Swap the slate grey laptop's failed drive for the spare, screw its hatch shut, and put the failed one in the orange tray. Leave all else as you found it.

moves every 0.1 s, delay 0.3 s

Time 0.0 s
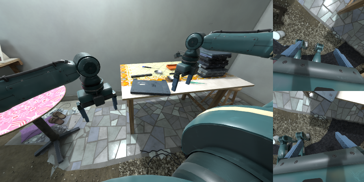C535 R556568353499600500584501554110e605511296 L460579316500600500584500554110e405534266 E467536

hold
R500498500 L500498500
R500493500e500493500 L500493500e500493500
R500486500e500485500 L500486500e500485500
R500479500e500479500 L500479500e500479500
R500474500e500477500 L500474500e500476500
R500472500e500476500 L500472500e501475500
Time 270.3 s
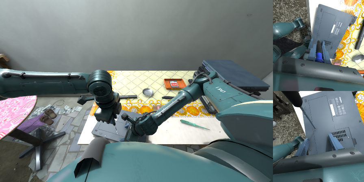C545 R478634297444582513524501597066e570562324 L470597300499600500523500597016e399529279 E480545

L498504499499562500500
L498504499499563500500e498501499
L498503499499564500500e498502499
L498503499500563500500
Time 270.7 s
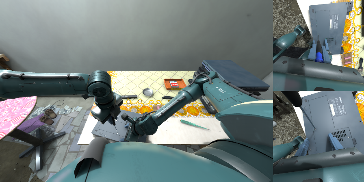C545 R478635297444582513524501597066e570562323 L470598300500600500562500578016e399530279 E480545

L497503500500564500500
L497503500500563500500e499502499
L498503501500564500500
L498503501500564501500
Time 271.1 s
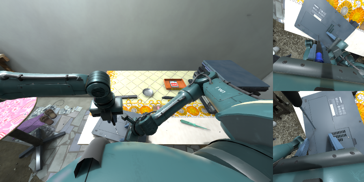C545 R478635297444582513524501597066e570562323 L469598299500600500600500500016e398530278 E480545

L498503502500564501500e500501500
L498503502500564500500
L499503503499563500500
L500503503500563500500e502501501
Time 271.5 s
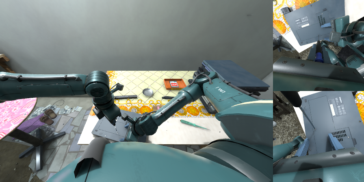C545 R478635297444582513524501597066e570562323 L468598299500600500553500415016e397531278 E480545

L500503502500564500500
L500503502500564500500
L501503502500564500500e501502501
L501503502500564500500
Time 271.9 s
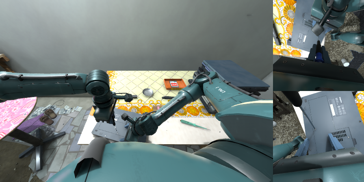C545 R478634297444582513524501597066e570562323 L468597300499600500468500405016e398531278 E480545

L501503501500563500500
L501503501500563500500e502501501
L502503500500564500500
L502503500500564500500
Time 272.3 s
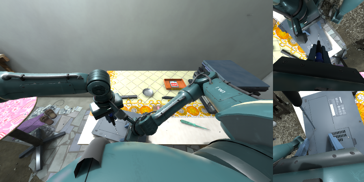C545 R478635297444582513524501597066e570562323 L469598301499600500410499456016e398531278 E480545

L502503499500564500500
L501503499499559500500e502499501
L501501500499534500500
L500500500500506500500
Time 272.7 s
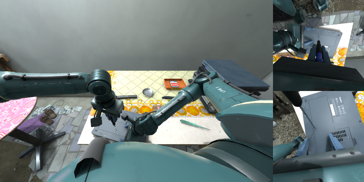C545 R478634297444582513524501597066e570562323 L469597301499600500410499543016e399532279 E480545

L499499500500474499500
L498499501500452499500
L498500501500441500500
L498500501500438500500e501498500
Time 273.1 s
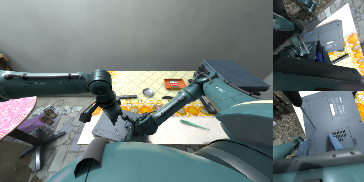C545 R478634297444582513524501597066e570562323 L470597301499600500429499570016e399531279 E480545

L498500500500438500500
L498500500501438500500
L498501499500438500500e499498499
L498500499500439500500
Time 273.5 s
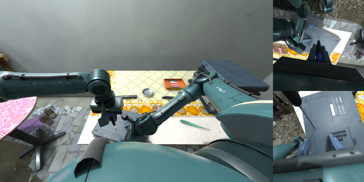C545 R478634297444582513524501597066e570562323 L469597301500600500400500494016e398531278 E480545

L499500499500439500500
L499500498500439500500
L500500498500439500500e501496500
L500500498500438500500
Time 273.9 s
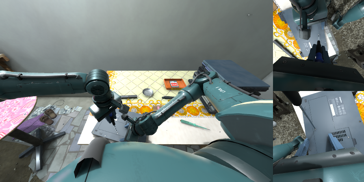C545 R478634297444582513524501597066e570562323 L468597300500600500450500413016e398530278 E480545

L501500498500438500500
L500500499500438500500
L501500499501439500500e500496500
L501500499501439500500
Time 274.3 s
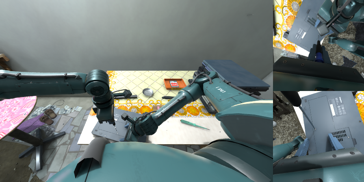C545 R478634297444582513524501597066e570562323 L468597299499600500536500407016e398529278 E480545

L502500499500439500500
L502501500500438499500
L502500501500438500500e502497501
L501500501501438500500
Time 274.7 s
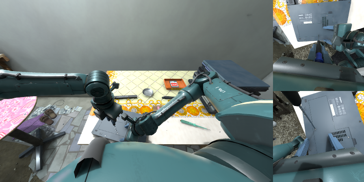C545 R478634297444582513524501597066e570562323 L469597299499600500591501458016e398529278 E480545

L501500501501438500500
L502500501500439499500e503496501
L502500502500438499500
L501500502500442500500
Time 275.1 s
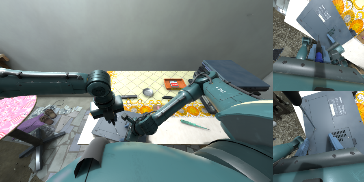C545 R478634297444582513524501597066e570562323 L469597299499600500585500553016e399528278 E480545

L500502501500463500500
L500503500500485500500
L500503500
hold
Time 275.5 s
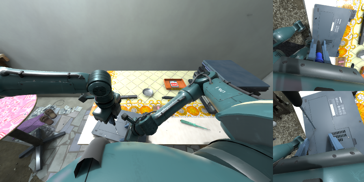C545 R478634297444582513524501597066e570562323 L470597300500600500528500596016e400527279 E480545

L499503500
hold
L499503500500505500500
L499503499500525500500
L499504499500548500500
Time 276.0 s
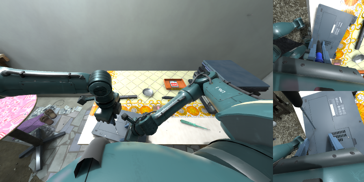C545 R478635297444582513524501597066e570562323 L470598300500600500523500597016e400527279 E480545

L498504499500561500500e498502499
L498503499500563500500e499500499
L497504499500564500500
L497503500500563500500
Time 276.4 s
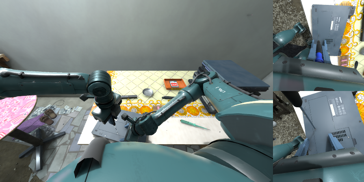C545 R478634297444582513524501597066e570562323 L470598300500600500553500585016e399528279 E480545

L497503500500564501500
L498503500500563501500e500500500
L498503501499564501500
L498504502499564500500
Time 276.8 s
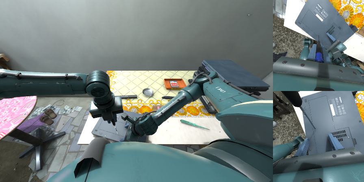C545 R478634297444582513524501597066e570562324 L469597299500600500599500511016e398528278 E480545

L498503502499563500500
L498503502500564500500e498502499
L499503502500563500500
L499503502500563500500
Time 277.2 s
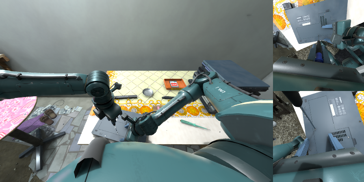C545 R478635297444582513524501597066e570562323 L468598300500600500562500422016e398530278 E480545

L500503502500563500500e502501501
L500503502500563500500
L501503502500563500500
L501503502500564500500
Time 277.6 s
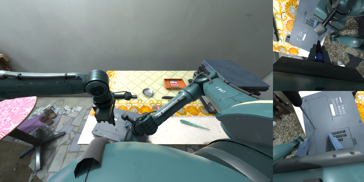C545 R478634297444582513524501597066e570562324 L468597300500600500489500401016e397530278 E480545

L501503501500563500500e501501501
L502503501500563500500
L502503500500564500500
L502503500500564500500
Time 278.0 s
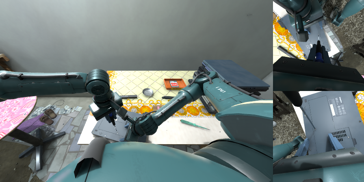C545 R478634297444582513524501597066e570562323 L469597301500600500415500447016e398531278 E480545

L501503499500563500500e500501500
L501503499500559500500
L501501500500535500500
L500500500500505500500
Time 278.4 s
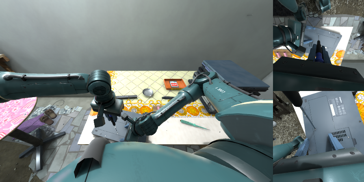C545 R478635297444582513524501597066e570562323 L469598301500600500410500543016e399532279 E480545

L499499501500473500500
L498499501500451500500e501497500
L498500501500441500500
L498500501501439500500
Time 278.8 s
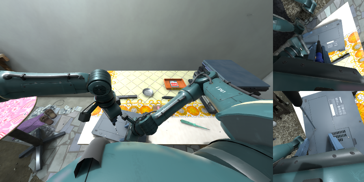C545 R478634297444582513524501597066e570562323 L470597301500600500432500573016e399531279 E480545

L498500500501438500500e499497499
L498500500500438500500
L498500499500439500500
L499500499500439500500e498498499
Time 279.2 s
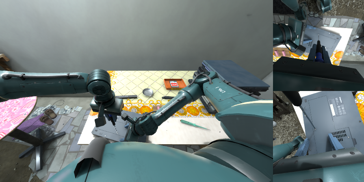C545 R478634297444582513524501597066e570562323 L469597301499600500400499506016e398531278 E480545

L499500498500438500500
L499500498500439500500e499496499
L499500498501438500500
L500500499501438500500
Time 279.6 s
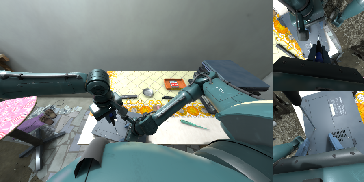C545 R478635297444582513524501597066e570562323 L468597301499600500441500420016e398530278 E480545

L500500499500438500500e501496500
L501500499500439500500
L501500499501438500500
L501501499501439499500
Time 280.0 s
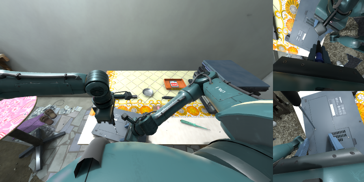C545 R478634297444582513524501597066e570562323 L468597300499600500515500401016e398529278 E480545

L501501499500438499500e501498500
L502500500500438500500
L502500500500439500500
L502500500501438500500
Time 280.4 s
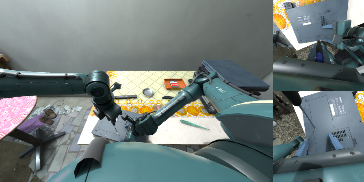C545 R478634297444582513524501597066e570562323 L469597299499600500586501448016e398528278 E480545

L502500501501439499500e503497501
L502500502500439500500
L501500502500438500500
L500500501500442500500e501496500
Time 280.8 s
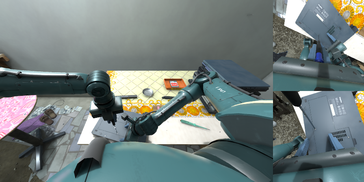C545 R478634297444582513524501597066e570562323 L469597299499600500590501544016e399527278 E480545

L500502501501463500500
L500503501
L500503500
L500503500500500499500
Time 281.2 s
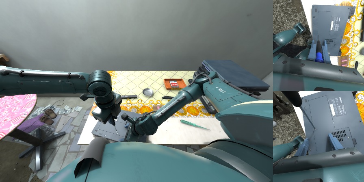C545 R478634297444582513524501597066e570562323 L470597300499600500535501594016e400526279 E480545

hold
hold
L500503500500525500500
L500504499500550500500
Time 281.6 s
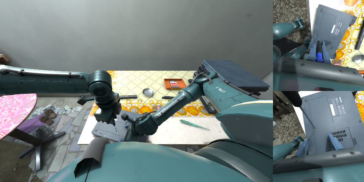C545 R478634297444582513524501597066e570562323 L470598300499600500523500597016e400525279 E480545

L499504499499563500500e499504500
L498504499499563499500e496502498
L498504499499564499500
L498504499499564500500
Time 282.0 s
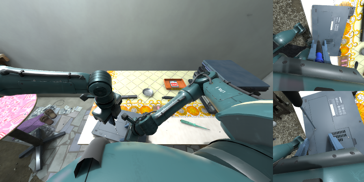C545 R478634297444582513524501597066e570562323 L470598300499600500553500585016e400526279 E480545

L498504500499563500500
L498504500499563500500e497504499
L498504500500563500500e498501499
L498504501500564500500e498501499
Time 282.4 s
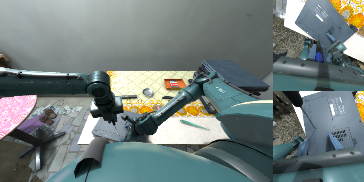C545 R478634297444582513524501597066e570562324 L469598299499600500599501511016e399527279 E480545

L498504502499563500500e499505500
L498504502499564500500e499505500
L499503502500564500500e500502500
L499503502500564500500
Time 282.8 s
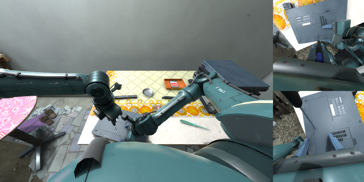C545 R478635297444582513524501597066e570562324 L469598299500600500571501430016e398528278 E480545

L500503502500564500500
L500503502500563500500
L501503502500563500500e501501501
L501503502500563500500
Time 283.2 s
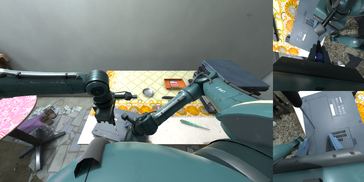C545 R478634297444582513524501597066e570562323 L468597300500600500478500402016e398529278 E480545

L502503502500564500500
L502503501500564500500
L502503501500563500500e501502501
L502503500500563500500
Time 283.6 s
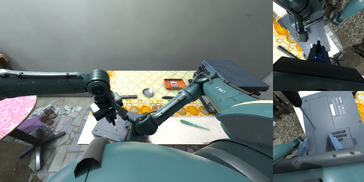C545 R478634297444582513524501597066e570562323 L469598301499600500416499446016e398529278 E480545

L502503500500563499500
L501503499500559499500e500502500
L501501500500535499500
L500500500500506500500
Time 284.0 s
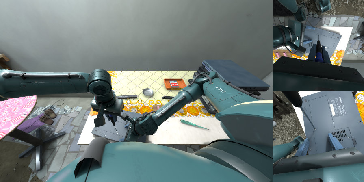C545 R478634297444582513524501597066e570562324 L469597301499600500405499532016e399530279 E480545

L500500501500473500500
L499500501500451499500
L498500501500441499500e500497499
L498500500500439500500
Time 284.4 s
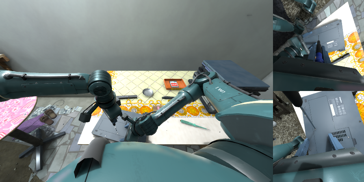C545 R478635297444582513524501597066e570562323 L470598301499600500429499570016e399530279 E480545

L498500500500439501500
L498500500501439500500
L498500500501438500500e499497499
L498500499500439500500
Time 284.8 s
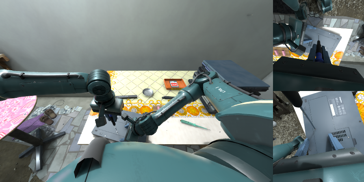C545 R478634297444582513524501597066e570562323 L469598301500600500400500505016e399529279 E480545

L499500499500438500500
L499500498500439500500e499497499
L499500498500439500500
L500500498500439500500
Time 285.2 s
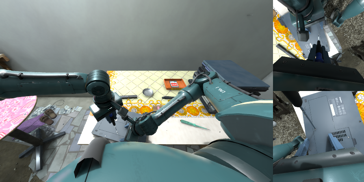C545 R478635297444582513524501597066e570562323 L468598300499600500442500419016e398529278 E480545

L500500499500438500500e501496500
L501500499500439500500
L501500499501438500500
L501500499501438500500
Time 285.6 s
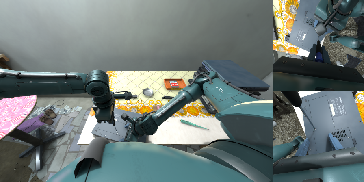C545 R478634297444582513524501597066e570562323 L468597300499600500514500401016e398528278 E480545

L502500499500438500500e503495501
L502500500500439499500
L502500500501439500500
L501500500501438500500
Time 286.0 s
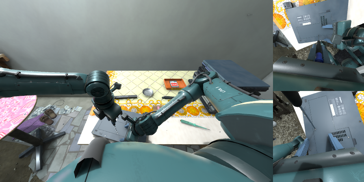C545 R478634297444582513524501597066e570562323 L469597299499600500591501458016e399526278 E480545

L502500501500438500500e502496501
L501500502500438499500
L501500502501439500500
L500501502501442500500e502495500
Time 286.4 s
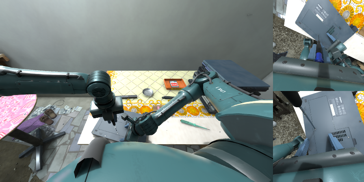C545 R478634297444582513524501597066e570562323 L470597299499600500594501533016e400525278 E480545

L500502501500463500500
L500503500
L500503500500498500500
hold
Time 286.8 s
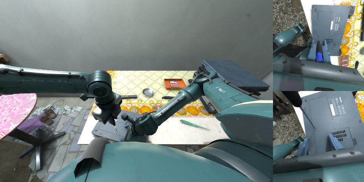C545 R478634297444582513524501597066e570562323 L470598300499600500536500593016e400524279 E480545

L500503500
hold
L500503499500504499500
L500503499500525499500
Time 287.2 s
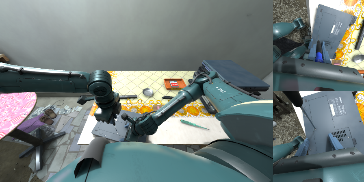C545 R478634297444582513524501597066e570562323 L470597300499600500523500597016e401523279 E480545

L500504498500548500500
L499504498499561500500e498504500
L498503498499563500500e497503499
L498503499499564500500
L498504499499564500500
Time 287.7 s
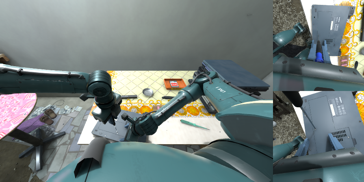C545 R478634297444582513524501597066e570562324 L470597300499600501553500585016e400524279 E480545

L497503500499564500500e498504499
L497503500499563500500
L498503500499563500500
L498503501500563501500e499503500
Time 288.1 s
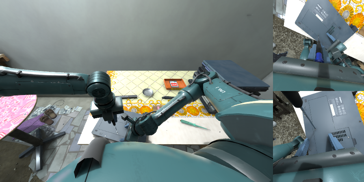C545 R478635297444582513524501597066e570562323 L469598299500600500600500500016e399526278 E480545

L498503501500564501500
L499503502500565500500
L499503502499564500500e501504501
L499503503499564500500
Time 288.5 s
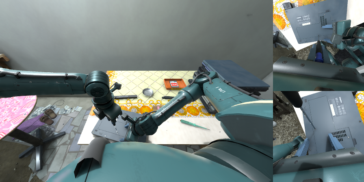C545 R478634297444582513524501597066e570562323 L469598299500600500572500430016e398527278 E480545

L500503502500564500500
L500503502500563500500e501504501
L501503502500564500500
L501503501500564500500e502500501
